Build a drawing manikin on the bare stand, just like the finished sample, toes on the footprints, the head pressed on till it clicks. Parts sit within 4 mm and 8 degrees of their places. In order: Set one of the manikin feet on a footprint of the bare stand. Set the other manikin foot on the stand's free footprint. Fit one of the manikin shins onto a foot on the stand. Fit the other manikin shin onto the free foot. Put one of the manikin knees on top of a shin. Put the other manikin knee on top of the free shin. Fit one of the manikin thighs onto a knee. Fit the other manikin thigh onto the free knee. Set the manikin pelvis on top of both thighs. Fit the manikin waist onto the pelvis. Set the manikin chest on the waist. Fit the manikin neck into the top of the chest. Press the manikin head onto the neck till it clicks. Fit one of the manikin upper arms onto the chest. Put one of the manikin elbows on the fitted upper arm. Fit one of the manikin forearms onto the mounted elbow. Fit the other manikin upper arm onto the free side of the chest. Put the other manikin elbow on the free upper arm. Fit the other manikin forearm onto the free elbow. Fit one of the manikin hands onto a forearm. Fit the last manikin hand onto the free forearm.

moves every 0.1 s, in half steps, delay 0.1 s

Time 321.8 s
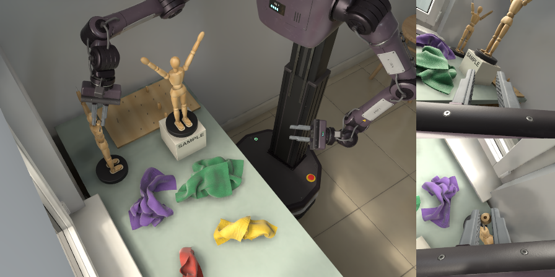C555 R412758445478590462405472490015e465712535 L572825485401488506510457590030e655753481

hold
hold
hold
hold
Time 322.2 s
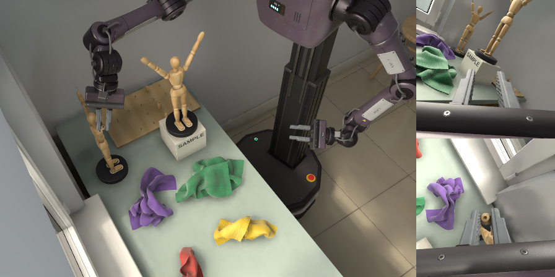C555 R414761444480590461404474489015e465714535 L572825486401488506510457590030e655753481

hold
hold
R499498504
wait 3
R494506509500500498500
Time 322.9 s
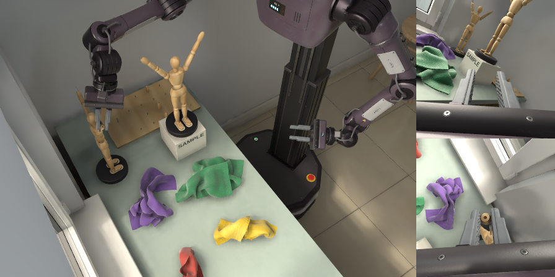C555 R414761444480590461404474489015e465713534 L572825486401488506510457590030e655753481

R487514514501502496500
R487514514
R492512511
R496512509
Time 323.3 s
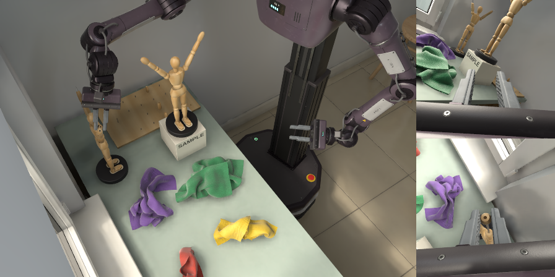C555 R411764446481590462404476490015e465713535 L572825485401488506510457590030e655753481

R501510508
R501508508498500498500
R499506508
R499506508500500500500
